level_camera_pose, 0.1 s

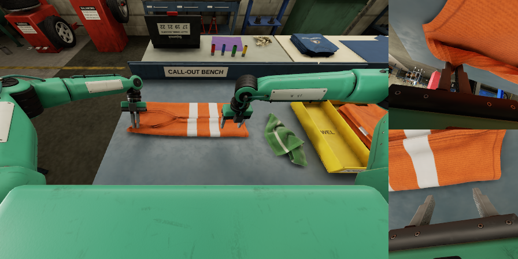R 171 494 354, -1 100 0, 100 1 5, 70. L -300 543 386, -1 69 -72, 98 15 13, 9. Base. Head 0 56. Camera 1397, 0 83 56, 100 0 0
R543623338499600500600501505070 L425636347499569428598515513009 B500500500 E500500

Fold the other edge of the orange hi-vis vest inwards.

R543623339 L425637347499569428598513512040
